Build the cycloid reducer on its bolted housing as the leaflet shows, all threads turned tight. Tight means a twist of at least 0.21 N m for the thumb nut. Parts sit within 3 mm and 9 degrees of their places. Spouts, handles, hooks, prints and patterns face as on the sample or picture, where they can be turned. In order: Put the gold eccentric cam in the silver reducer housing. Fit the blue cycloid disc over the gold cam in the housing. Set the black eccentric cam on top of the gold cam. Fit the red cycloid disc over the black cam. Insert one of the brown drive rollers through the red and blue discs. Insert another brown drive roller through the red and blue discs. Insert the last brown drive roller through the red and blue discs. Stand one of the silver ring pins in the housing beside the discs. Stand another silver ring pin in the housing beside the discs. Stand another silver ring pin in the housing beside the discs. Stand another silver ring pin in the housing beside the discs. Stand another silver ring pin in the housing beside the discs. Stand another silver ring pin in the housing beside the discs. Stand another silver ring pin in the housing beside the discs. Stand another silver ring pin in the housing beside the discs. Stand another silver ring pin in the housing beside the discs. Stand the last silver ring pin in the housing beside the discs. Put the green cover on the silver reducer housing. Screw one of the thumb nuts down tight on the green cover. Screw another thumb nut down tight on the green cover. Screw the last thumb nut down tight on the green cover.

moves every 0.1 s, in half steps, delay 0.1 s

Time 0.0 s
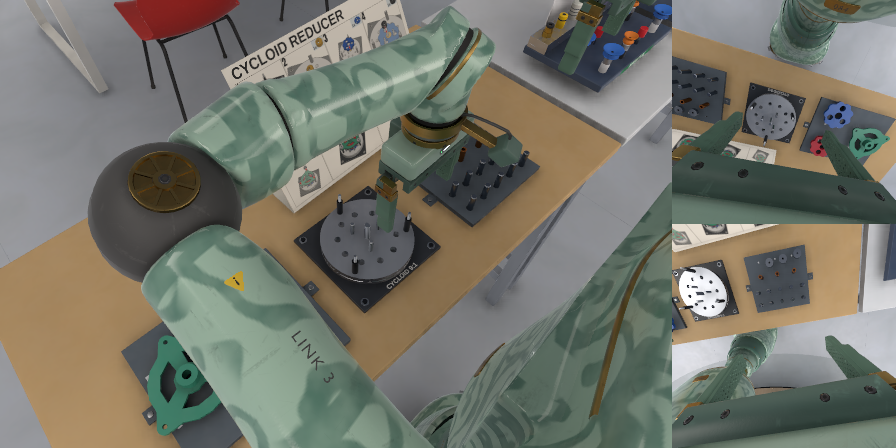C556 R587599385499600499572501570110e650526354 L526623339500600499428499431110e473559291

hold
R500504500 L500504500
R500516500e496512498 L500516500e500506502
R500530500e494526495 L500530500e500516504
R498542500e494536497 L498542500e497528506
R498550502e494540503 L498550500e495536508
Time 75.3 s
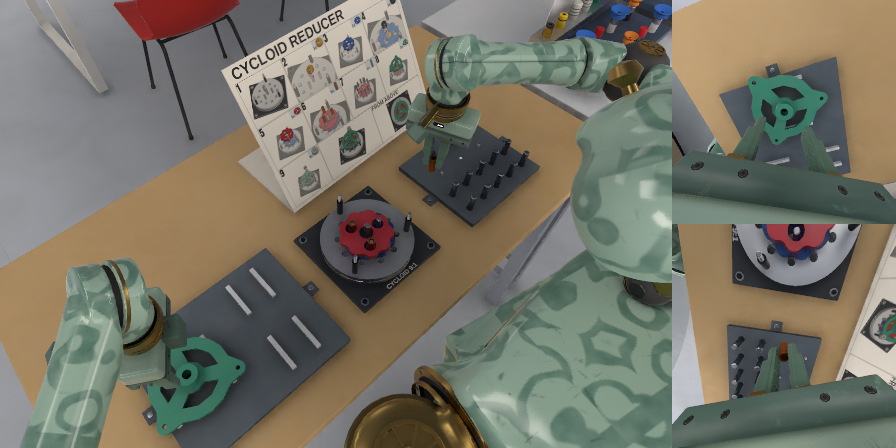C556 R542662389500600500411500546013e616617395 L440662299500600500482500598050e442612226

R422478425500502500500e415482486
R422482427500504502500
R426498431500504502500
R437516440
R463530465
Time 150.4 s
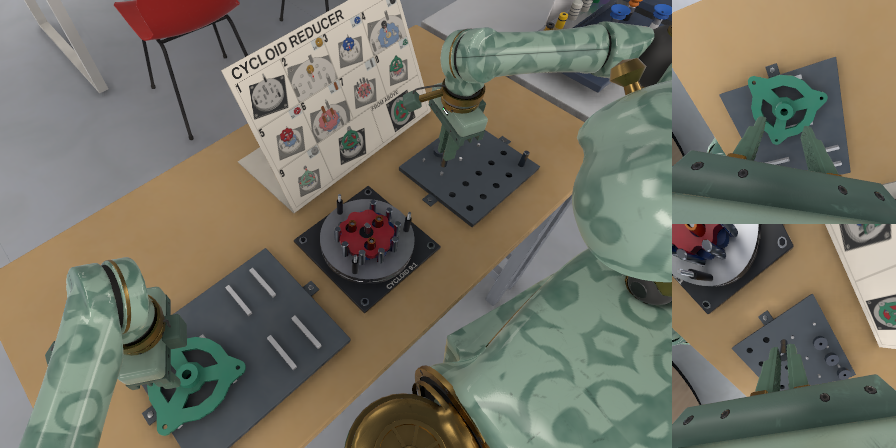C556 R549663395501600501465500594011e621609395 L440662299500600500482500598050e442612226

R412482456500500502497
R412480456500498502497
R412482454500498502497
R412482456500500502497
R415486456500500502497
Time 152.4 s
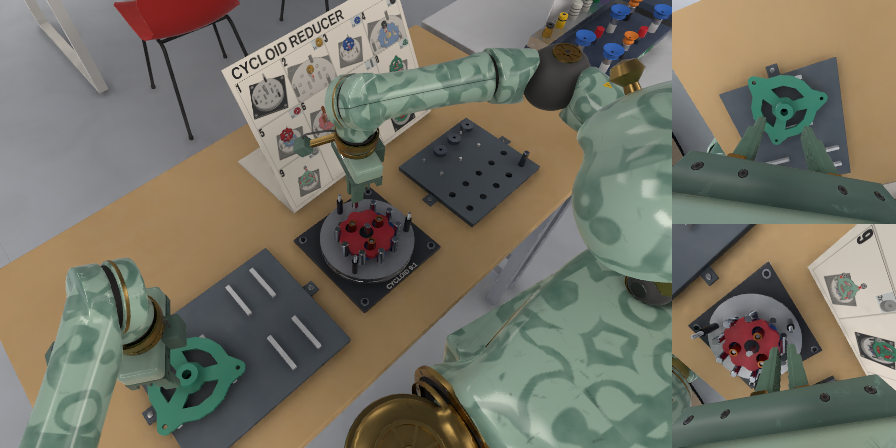C556 R507664374500600500464500593011e579609383 L440662299500600500482500598050e442612226

R500504500500500500497
R500508498502498500497
R500512498502498500497
R502512498500500500497
R502516498500500500497
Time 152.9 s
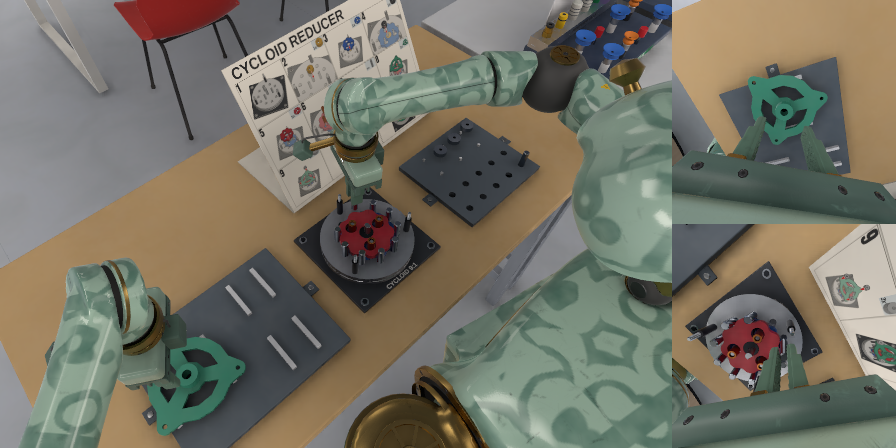C556 R507666374500600501463499593010e579610383 L440662299500600500482500598050e442612226

R500520500500500500497
R500524500500500500497
R500524500500500500497
R502518500500500500497
R502512498
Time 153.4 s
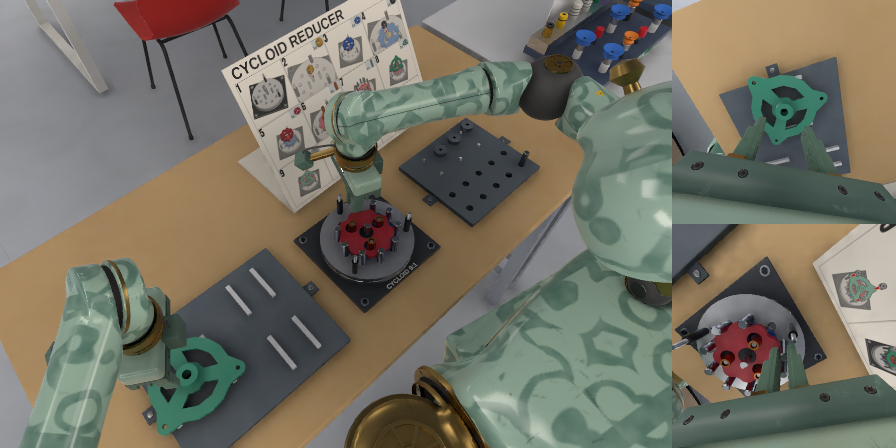C556 R507672374500600501464500593011e578614383 L440662299500600500482500598050e442612226

R500506498500500500497
hold
hold
R500502500500500500507
hold
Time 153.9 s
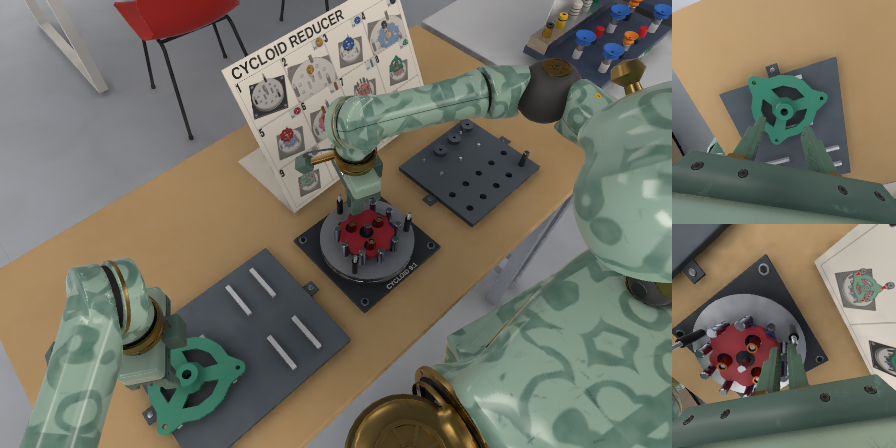C556 R507674374500600501464500593010e578614383 L440662299500600500482500598050e442612226

hold
hold
R502496498
R502480500
R506464503500500500505
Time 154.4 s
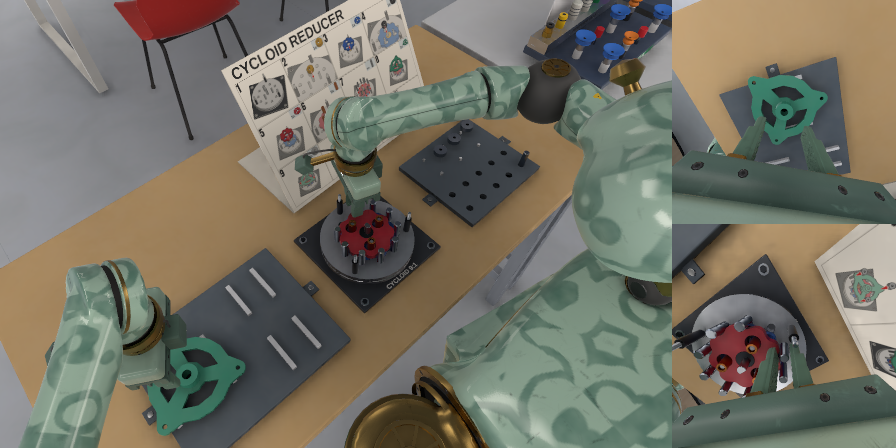C556 R507674373500600501464500593017e578615383 L440662299500600500482500598050e442612226

R529450509
R559444519
R584464529500498500500
R599488535
R605500537498498500500
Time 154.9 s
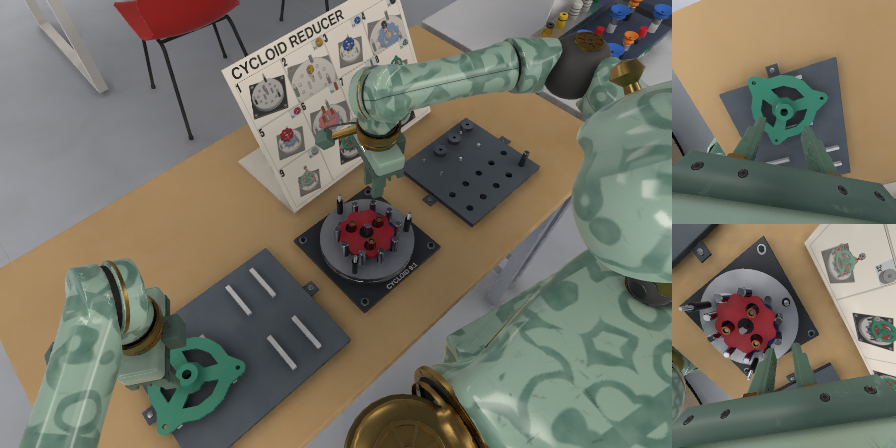C556 R518663378500600501463499593022e590607389 L440662298500600500482500598050e442612226

R605504537498496500500
R605506537e607516515
R605508537500498498500
R605508537500498498500
R607510538498496498500
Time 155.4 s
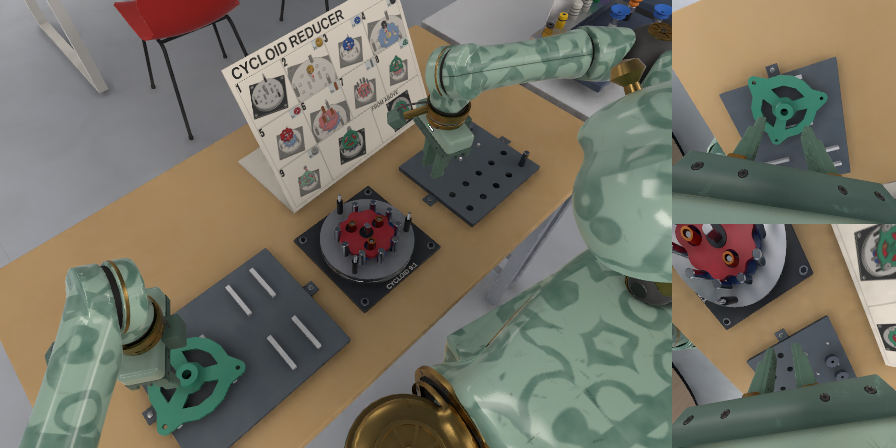C556 R546664389499600501461499592022e619609395 L440662299500600500482500598050e442612226

R607510538
R607508538500498498500
R605508537500498498500
R603508535500498498500
R601510535500498498500
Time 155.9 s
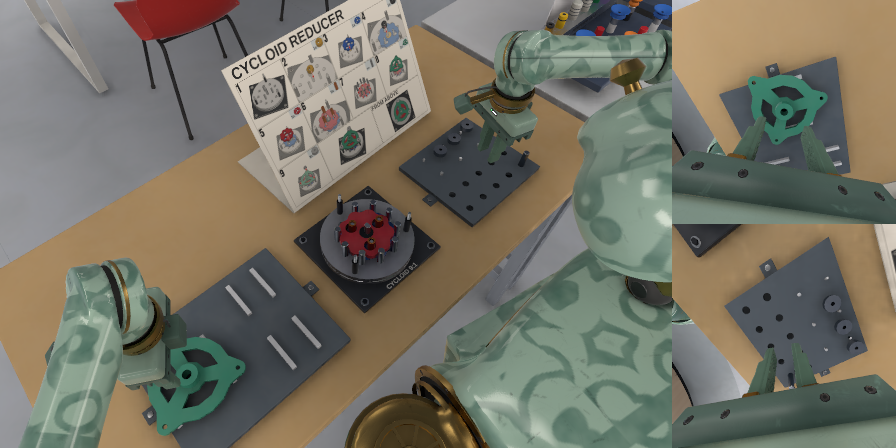C556 R575666400499600500458499591022e647613390 L440662299500600500482500598050e442612226

R596510533500498498500
R566514524500498498500
R535520511
R512514505
hold
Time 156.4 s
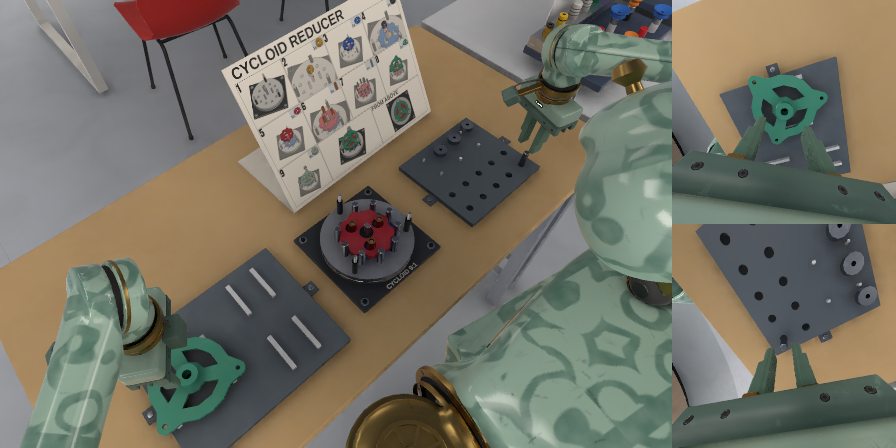C556 R595670407500600500457500590022e663615381 L440662298500600500482500598050e442612226

hold
hold
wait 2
R502500498
hold
hold
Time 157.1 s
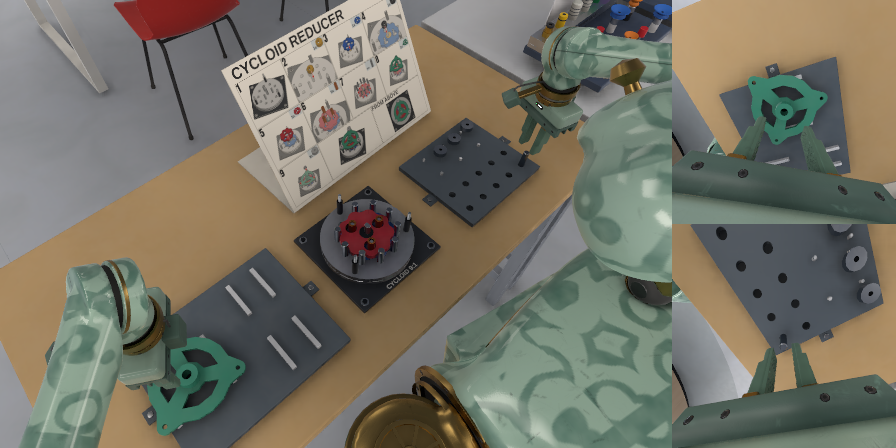C556 R596671407500600500457500590022e663615381 L440662299500600500482500598050e442612226

hold
R500508500
R502518498
R502522498
R502522498
R502520500
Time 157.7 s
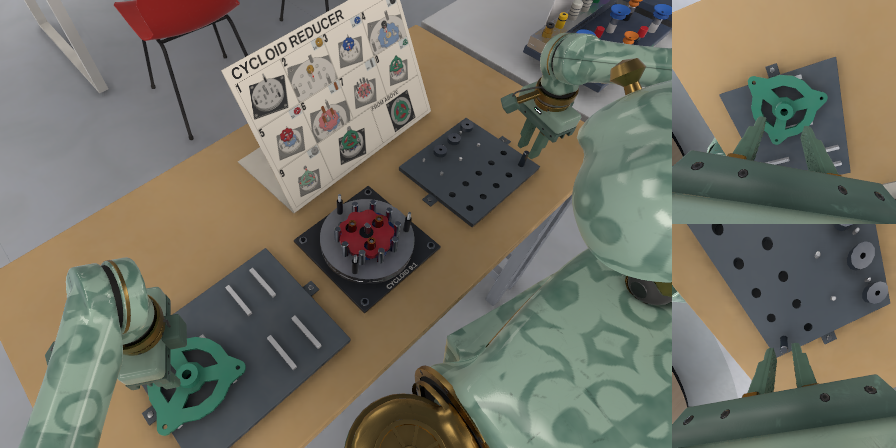C556 R596674407500600500457500590022e663616381 L440662299500600500482500598050e442612226

R500518500500500502485
R500510500
R500502498500500500500
hold
R500498498
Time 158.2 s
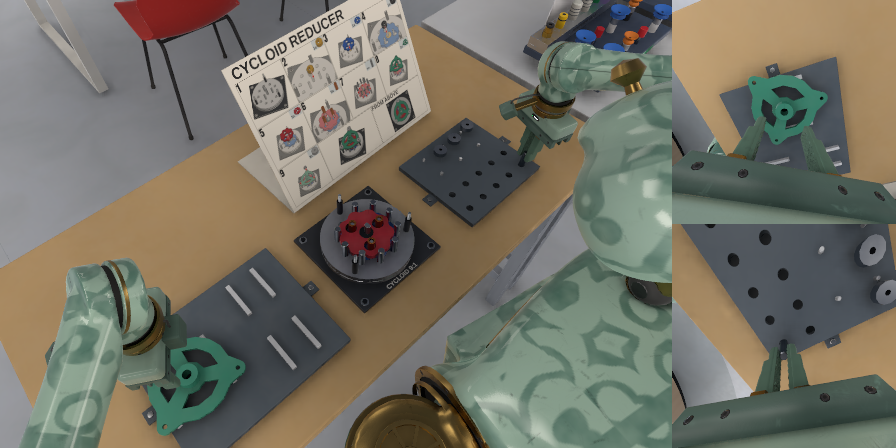C556 R596678407500600500457500590011e664618381 L440662298500600500482500598050e442612226

R500486498500500500497
R496470498500498500497
R471460489500486500500
R442458477500472500500
R420466469500462500500
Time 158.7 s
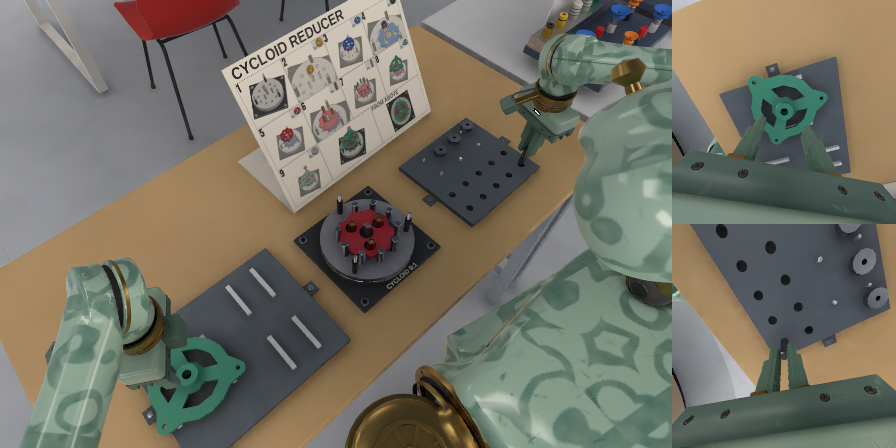C556 R593672406500600500453500588011e662616382 L440662298500600500482500598050e442612226

R411476464500456500500
R407480464500452500500
R407482464500452502500
R407482462500454502500
R407482462500454500500
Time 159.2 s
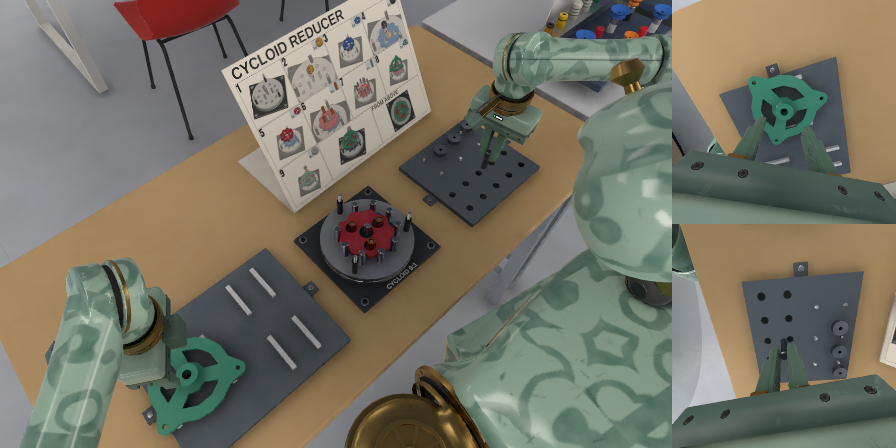C556 R569665397500600500421500561011e642614391 L440662299500600500482500598050e442612226

R407482464500454500500
R407482462500454502500
R407482462500454502500
R407482462500454502500
R407482464500454500500
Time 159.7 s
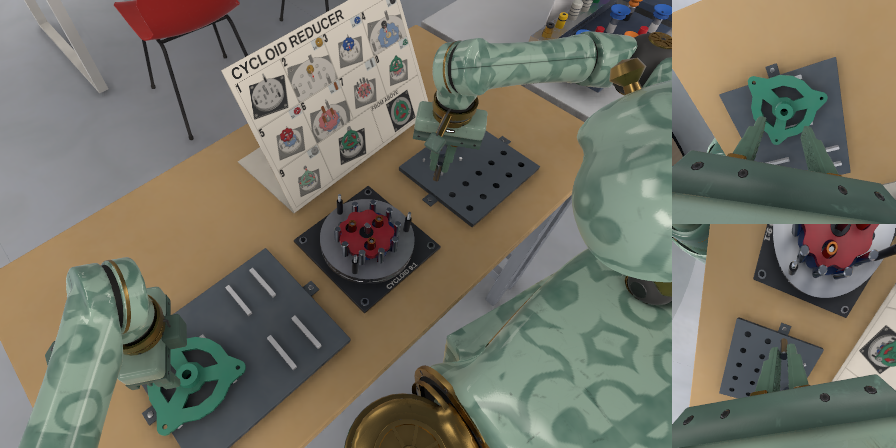C556 R543661386500600500402500520011e615613395 L440662299500600500482500598050e442612226

R407482464500454500500
R407482464502454502500
R407482462502454502500
R407484462500454502500e405512460
R411492464500454502500
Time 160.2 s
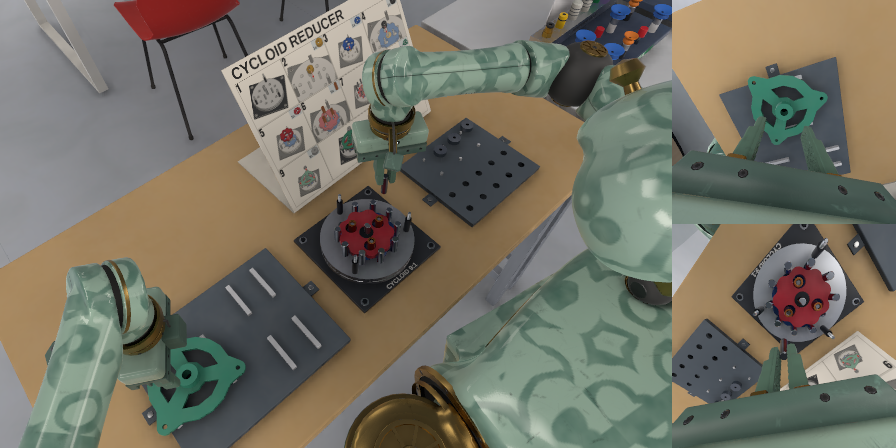C556 R518656375501600500403501476011e588612388 L440662299500600500482500598050e442612226

R428518474500464502500
R449538481502476502500
R477544492502486502500
R494536499
R502520500
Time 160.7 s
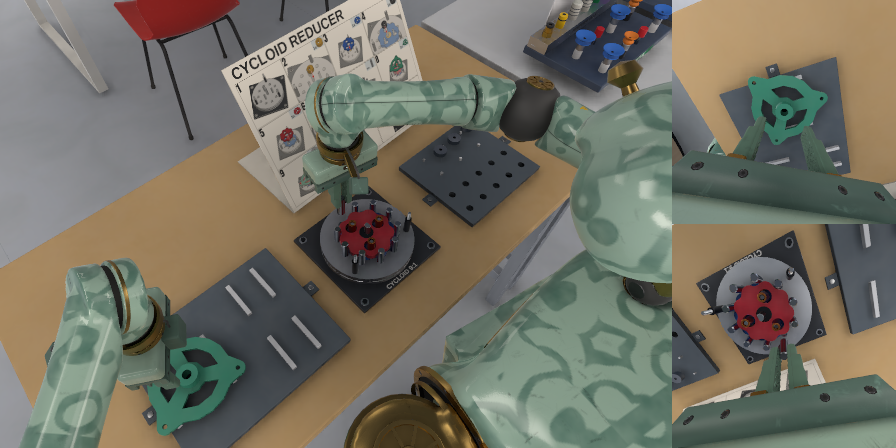C556 R500661368500600500415500448011e571619378 L440662298500600500482500598050e442612226

R502506500
hold
hold
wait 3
R502504500
R502510502498500500500
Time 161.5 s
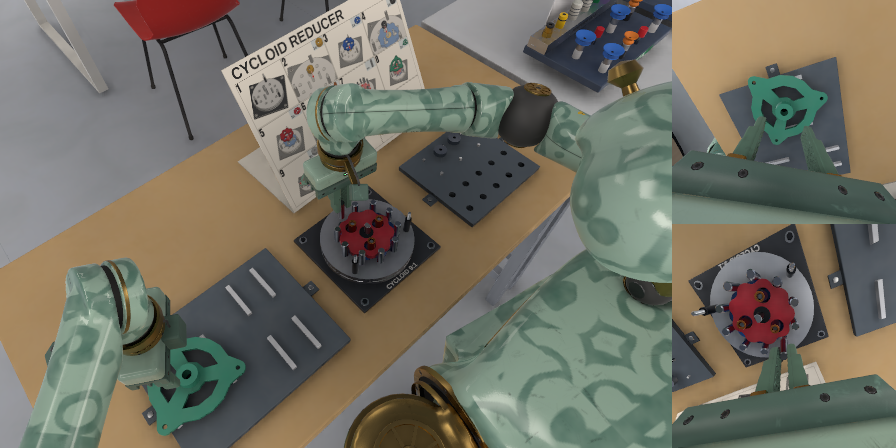C556 R500664368500600500415500448011e572622378 L440662299500600500482500598050e442612226

R500512500
R500510500
R500514498
R502520498
R502524500
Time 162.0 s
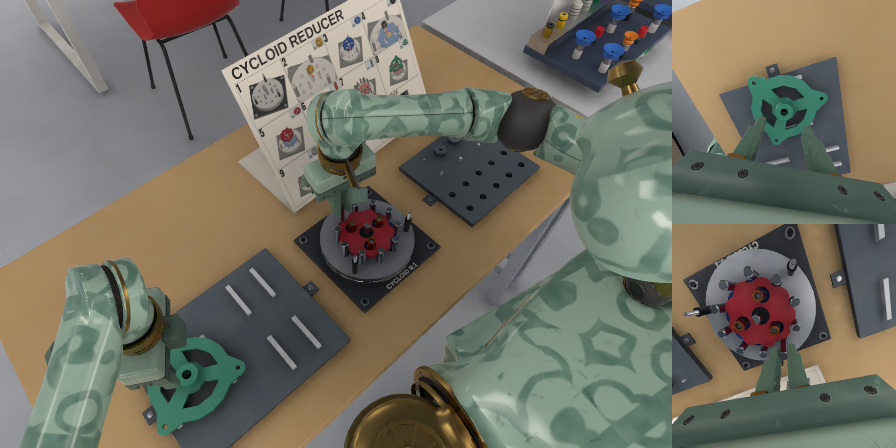C556 R500668368500600499415500448011e572624377 L440662298500600500482500598050e442612226

R502524500
R500520500
R500514498
hold
hold
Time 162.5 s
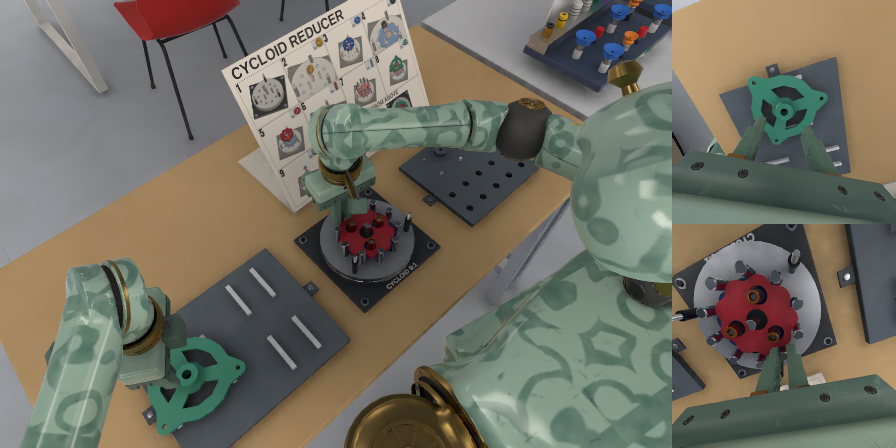C556 R500673368500600499415500448011e572628377 L440662299500600500482500598050e442612226

R502500500500500500510
R502500500500500500507
hold
R500500498
R500496498 L500500500
